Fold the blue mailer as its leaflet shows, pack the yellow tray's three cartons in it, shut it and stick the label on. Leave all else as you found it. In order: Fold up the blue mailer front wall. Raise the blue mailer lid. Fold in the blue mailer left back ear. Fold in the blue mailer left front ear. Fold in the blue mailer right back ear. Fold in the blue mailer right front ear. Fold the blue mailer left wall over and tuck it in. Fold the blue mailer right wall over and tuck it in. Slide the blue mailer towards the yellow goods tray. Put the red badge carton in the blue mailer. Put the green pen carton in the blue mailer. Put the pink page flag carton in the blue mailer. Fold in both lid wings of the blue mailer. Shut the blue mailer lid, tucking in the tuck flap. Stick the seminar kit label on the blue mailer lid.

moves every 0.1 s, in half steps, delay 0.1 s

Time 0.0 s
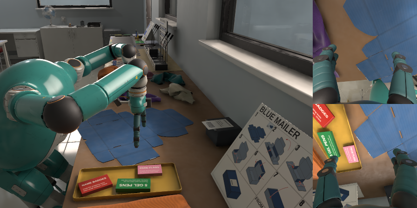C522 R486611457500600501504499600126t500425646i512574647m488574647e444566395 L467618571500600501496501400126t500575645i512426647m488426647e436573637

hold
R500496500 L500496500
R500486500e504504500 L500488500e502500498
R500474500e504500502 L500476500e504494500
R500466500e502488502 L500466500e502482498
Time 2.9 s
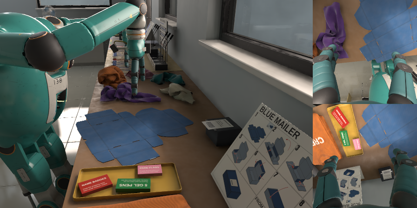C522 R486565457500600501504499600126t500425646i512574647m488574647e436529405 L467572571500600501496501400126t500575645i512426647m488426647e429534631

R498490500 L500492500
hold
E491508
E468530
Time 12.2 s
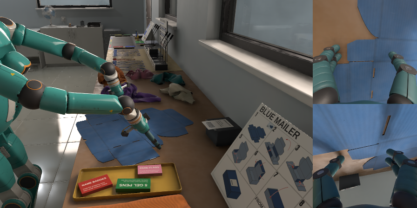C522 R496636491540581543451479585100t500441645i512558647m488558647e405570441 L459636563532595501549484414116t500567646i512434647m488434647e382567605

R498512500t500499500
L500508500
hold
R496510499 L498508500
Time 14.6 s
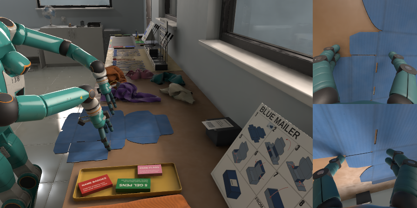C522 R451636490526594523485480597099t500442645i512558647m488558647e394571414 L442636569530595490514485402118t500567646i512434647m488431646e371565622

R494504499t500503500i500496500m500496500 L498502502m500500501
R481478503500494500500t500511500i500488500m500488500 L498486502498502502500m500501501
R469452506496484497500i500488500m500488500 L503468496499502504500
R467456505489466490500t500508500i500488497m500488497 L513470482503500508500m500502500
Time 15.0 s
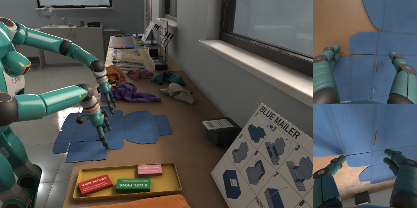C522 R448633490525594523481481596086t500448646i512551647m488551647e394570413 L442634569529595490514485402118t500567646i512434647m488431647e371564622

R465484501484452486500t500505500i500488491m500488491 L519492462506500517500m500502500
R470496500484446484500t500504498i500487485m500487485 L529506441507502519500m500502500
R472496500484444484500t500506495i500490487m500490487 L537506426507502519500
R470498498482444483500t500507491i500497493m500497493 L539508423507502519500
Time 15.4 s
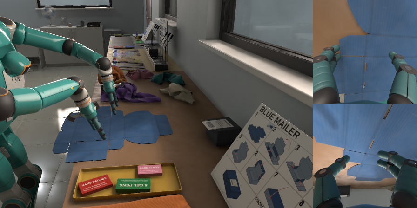C522 R440628490528593522442498581059t500457644i512532633m488532633e394564409 L449632557515599494515492401116t500567646i512434647m488434647e383562606

R468498497482444483500t500510488i500499498m500499498 L536508428508502517500
R468498497482444483500t500510493i500499500m500499500 L531510440508500517500
R466500497482444483500t500509500i500494498m500494498 L522516459508500515500
R464500497482444483500t500498501i500499499m500499499 L511524479505500511500
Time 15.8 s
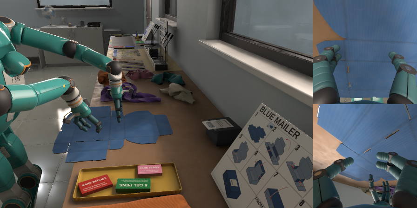C522 R433627490532592522414518548045t500469634i512530631m488530631e394560406 L455634544502600499514499401116t500567646i512434647m488434647e392560581

R460500498482444483500t500499496 L503530494
R456500498482444483500t500502497i500497499m500497499 L500534502
R452502499484448486500t500499498i500501500m500501500 L500532502
R439506505487462490500t500500498 L500522502
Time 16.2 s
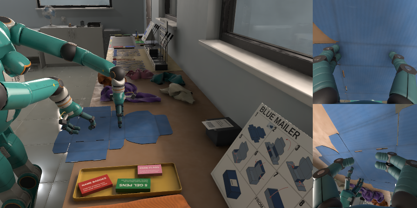C522 R425627489534591524406532511043t500469632i512528630m488528630e393557404 L456639543500600500515500401117t500567646i512433646m488434646e392562576

R425514514493476495500i500503501m500503501
R408526523496488497500 Li500502501
R401538528 Lm500502501
R412556520 Li500503501
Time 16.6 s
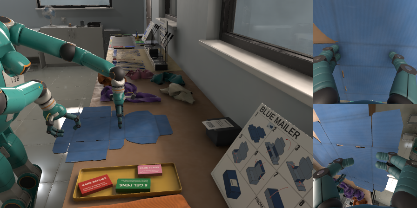C522 R406631493534591524407537494046t500468630i512531631m488531631e392562404 L456639543500600500515500401118t500567645i512432646m488433646e392562575

R436566507
R472556500 Lm500503501
R506538501 Lt500499500
R536520505 Li500504501
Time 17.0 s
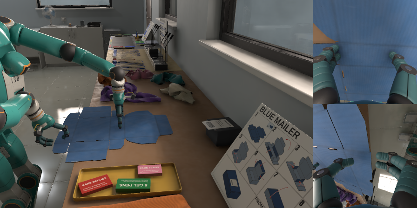C522 R395644494534591524407537494046t500468630i512531631m488531631e387575407 L456639543500600501515501401118t500567645i512433646m488433646e392562575

R551500507
R544464506 Lt500499501m500504501
R528428504
R522406503m500499500 Li500505501
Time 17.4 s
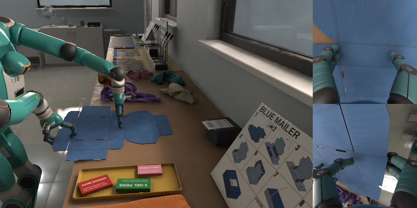C522 R404637496534591524407537494046t500468630i512531631m488532631e391569408 L456639543500600501515501401118t500568645i512433646m488433646e392562575

R528396504 Lt500498501i500505502
R538396505m500498499 Lm500504502
R548400507
R559406508m500497499
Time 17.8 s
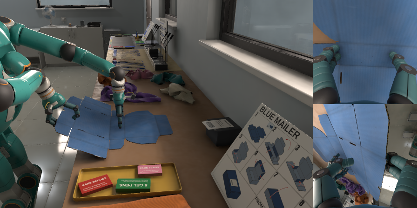C522 R411615497535591524407537494047t500468630i512531631m488533631e397554408 L456639543500600501515501401117t500568645i512433646m488433646e392562575

R569414510
R579422511m500497498 Lt500497501
R587430512m500497498
R597440514m500497498 Li500506502
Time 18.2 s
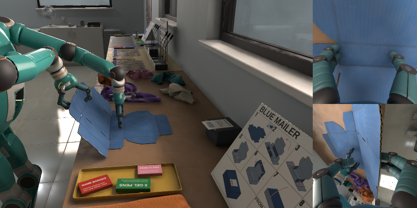C522 R425599499534591524407537494046t500468630i512531631m488532631e400544409 L456639543500600501515501401117t500568645i512433647m488433647e392562575

R601452514
R603464515m500497499
R589478513 Li500506501m500505501
R524496503
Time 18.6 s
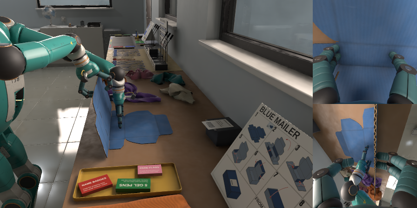C522 R446589502534591525407536494046t500468630i512531631m488531630e404537415 L456639543500600501515501401117t500568645i512433647m488433647e392562575

R452512493 Li500507501
R415530486500502498500 Lt500496501
R405544486m500499500
R407554487 Lm500505502
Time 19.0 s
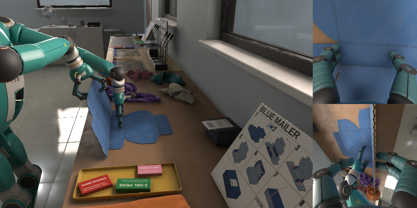C522 R435593500535590524407537495045t500468630i512531631m488529630e403538413 L456639543500600501515501401117t500568645i512434646m488434646e392562575

R413564488m500500501 L498516502
R421574489m500501501 L494486501i500507502
R429580490 L482454497m500506502
R438584493 L457436476t500499500i500499500m500501500
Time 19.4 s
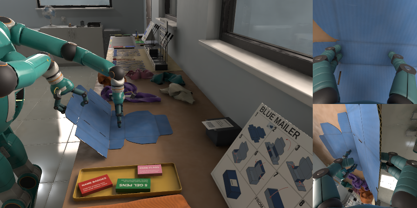C522 R417607497535591524407537495046t500468630i512531631m488530630e400547408 L455637543500600501515501401110t500565646i512439648m488437648e392562577

R446588494m500501500 L425448457t500502499i500495499m500497499
R458588494 L408486463e483516546
R470582496 L410520479m500497499e478532541
R480568497 L427546490t500501500
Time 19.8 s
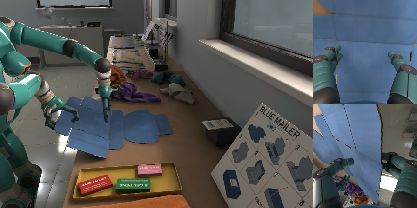C522 R406626496535590524407537495046t500468630i512531631m488531631e395561408 L439629535501600500515500401114t500566645i512435647m488436647e390560589

R490548499 L449558493
R496526497 L474556496
L490550499
L496540501
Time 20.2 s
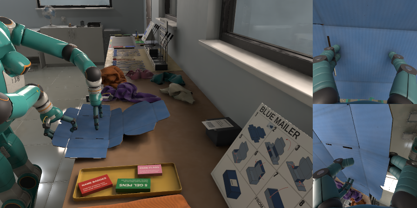C522 R404635495535590524407538495048t500468630i512532631m488535633e392568408 L430638534501600500514500401116t500566646i512435647m488432645e387567592

Rm500495498 L495534503t500501500
Ri500499499m500494497 Lm500504502
R500494502m500494496
Ri500498499m500494496 Lt500502500m500505502
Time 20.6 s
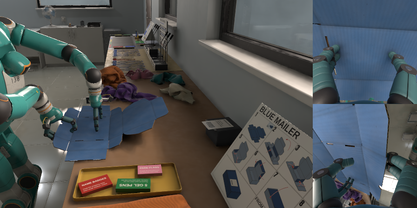C522 R404636495535590524407538495048t500468630i512532631m488534633e392568408 L430639534500600500514500401116t500566645i512434646m488431646e387567592

Rm500493495 L495528505
R497498508 L495530505i500500501m500506502
R494502517502502502500m500493496 L495532503
R504490517502504502500m500493496 Lm500506501
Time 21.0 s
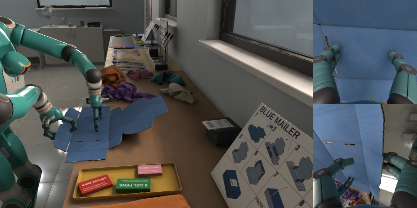C522 R403636497535590524407537495046t500468630i512530630m488532630e392570410 L430639534501600501514501401116t500567645i512434646m488432646e387567592

R521472509500502502500i500501500 Lt500502500m500506501
R540464506 Li500499500m500507501
R551468507m500493497
R560478506 Li500499501
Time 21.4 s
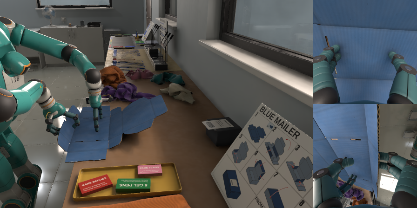C522 R409630499535591524407537496047t500468630i512532630m488532630e395565411 L430639534501600501514501401116t500567645i512435646m488434646e387567592

R564490507i500499500 Lm500506502
R562502507 Lt500502500
R556512506m500493498
R550522505
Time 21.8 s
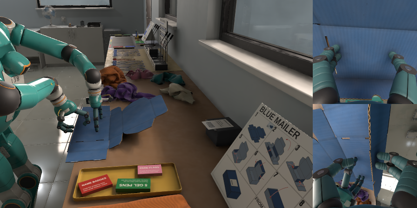C522 R419630500534591524407536496046t500468630i512534631m488529628e397562412 L430639534501600501515501401115t500567646i512434647m488434647e387567592

R542528504i500495500m500497501
R532528501m500503502
R526526500i500494502m500505503 Li500499500
R508508497i500494503m500506503
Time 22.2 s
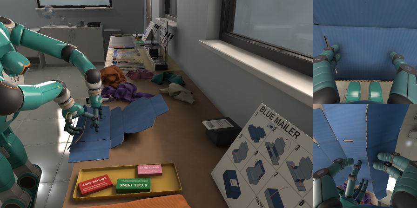C522 R425633501534591524407536496045t500468630i512533628m488526628e398563414 L430639534501600501515501401118t500569645i512433647m488433646e387567592

R487484494i500494504m500507503
R465476491i500495504 Lt500499500i500501500
R445478490m500501500 Lm500507502
R435494491i500498501
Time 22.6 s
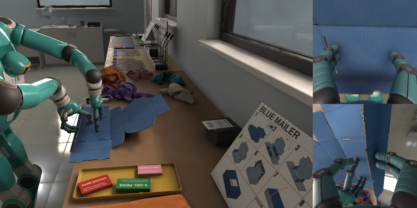C522 R417629500534591524407536496045t500468630i512528632m488532631e397562412 L430639534501600501515501401119t500569645i512432646m488433646e387567592

R435512491 Lt500498501i500502501
R456514494i500502499 Lt500497501
R484506498i500503499 Lm500508503
Ri500503499 Li500503501
